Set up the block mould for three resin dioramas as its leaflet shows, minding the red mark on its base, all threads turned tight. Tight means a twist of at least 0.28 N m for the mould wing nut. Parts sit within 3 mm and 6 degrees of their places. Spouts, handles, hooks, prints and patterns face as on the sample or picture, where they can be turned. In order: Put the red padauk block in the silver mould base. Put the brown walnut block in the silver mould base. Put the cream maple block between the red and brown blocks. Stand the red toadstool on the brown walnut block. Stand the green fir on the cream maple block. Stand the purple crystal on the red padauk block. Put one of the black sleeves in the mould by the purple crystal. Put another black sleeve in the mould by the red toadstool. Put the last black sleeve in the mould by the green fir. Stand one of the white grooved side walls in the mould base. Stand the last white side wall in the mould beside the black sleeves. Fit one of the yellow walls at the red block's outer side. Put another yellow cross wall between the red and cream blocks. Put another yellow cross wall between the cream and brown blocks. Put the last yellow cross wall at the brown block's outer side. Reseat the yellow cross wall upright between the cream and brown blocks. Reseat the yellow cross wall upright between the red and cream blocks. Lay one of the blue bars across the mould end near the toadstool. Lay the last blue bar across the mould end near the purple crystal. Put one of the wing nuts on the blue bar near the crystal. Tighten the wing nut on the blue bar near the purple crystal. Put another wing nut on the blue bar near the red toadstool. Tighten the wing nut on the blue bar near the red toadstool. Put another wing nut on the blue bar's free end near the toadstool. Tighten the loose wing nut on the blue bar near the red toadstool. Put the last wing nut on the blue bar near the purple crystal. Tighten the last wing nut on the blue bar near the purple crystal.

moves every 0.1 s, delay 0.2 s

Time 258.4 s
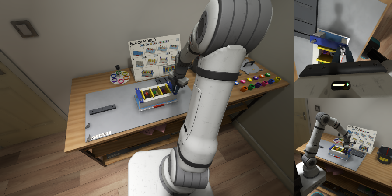C551 R544640380500600500564500423022e537520310

hold
R499491500
R496482499
R485474494500498500500
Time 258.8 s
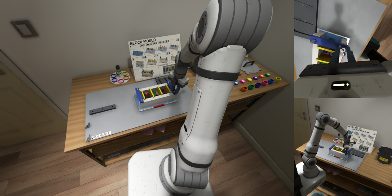C551 R544640380500600501565500424023e537520310

R473473489500497500507
R459482484500495500500
R451496481500494500500
R447504480500494500500
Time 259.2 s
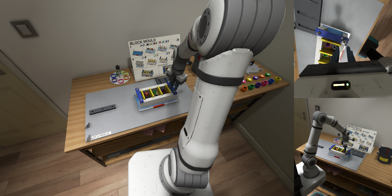C551 R536629377500600501567500426023e533516300

R447506479500494500500
R447505479500494501500
R447505479499494501500
R446506479499493500500
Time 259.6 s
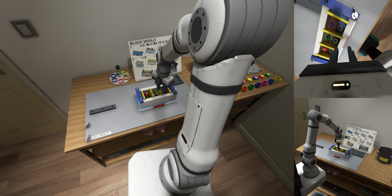C551 R514630369501600501573500432030e526515295

R446506480500493500500
R446507480500494501500
R447509479500494501500
R447510479500494501500
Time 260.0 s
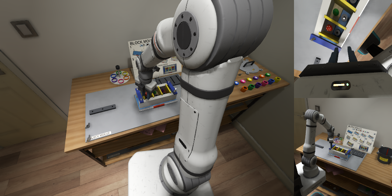C551 R492633360501600501580500439030e519515294

R447511480500494501500
R447511481499493501500
R447512480499493500500
R446512480500494500500
